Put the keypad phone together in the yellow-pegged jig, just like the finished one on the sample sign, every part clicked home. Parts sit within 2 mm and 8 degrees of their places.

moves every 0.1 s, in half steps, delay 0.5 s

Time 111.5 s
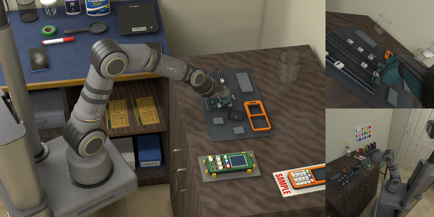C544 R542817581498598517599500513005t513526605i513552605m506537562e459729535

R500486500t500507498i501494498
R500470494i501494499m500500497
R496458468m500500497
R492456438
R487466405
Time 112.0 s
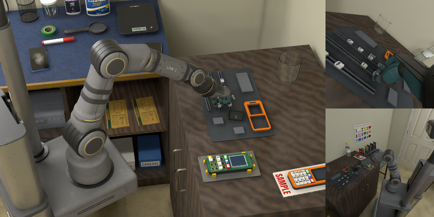C544 R542817581498598517599500513001t513530605i513549605m506537562e459729535

R482480389
R482492379
R481498377
R481500375
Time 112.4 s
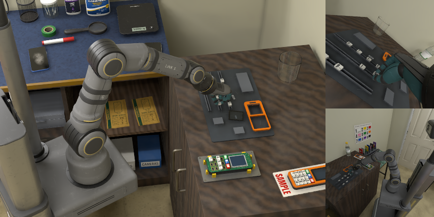C544 R542811578498598517599500513000t512531605i513549606m506537558e456727531

R481500375
R481500377
R481502377
R482504381
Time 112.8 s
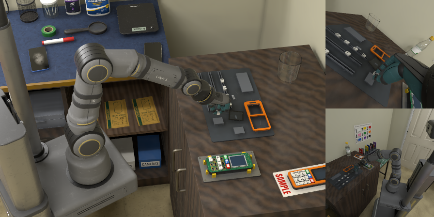C544 R539808558498598518599499513000t512530605i513549606m506537557e447724523

R484506389t502505499
R488512415
R492516442
R496514472
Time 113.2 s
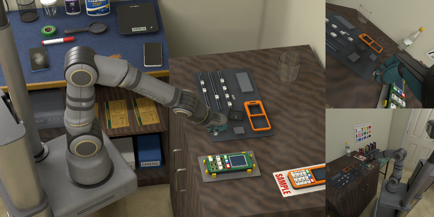C544 R535808538498598518599500513000t512531605i513549606m506537557e443723520

hold
R502502498
hold
hold
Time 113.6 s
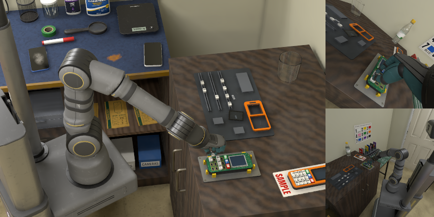C544 R532809518498598518599500513000t513530605i513549606m506537557e442723518

R502504500
R502508498500502500500
R502512498
R502512500500502500500
R502508500500502500500
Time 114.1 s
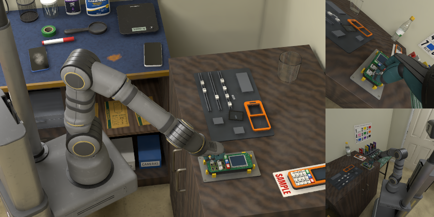C544 R532810514498598517599500513000t514530605i513549606m506537557e443724518

Rt500505499i501495499
R502500500t500502500i500498500
Rt500499500i500501500
Rt500499500
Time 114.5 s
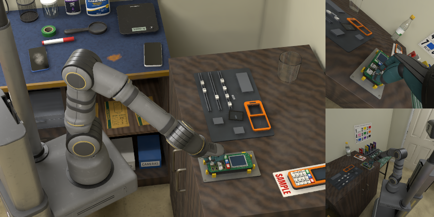C544 R532812514498598517599500512000t514530605i513549606m506537557e444724518

Rt500498499i500502499
Rt500497500i499503500
Rt500496500i499504500
Rt500497500m500500501
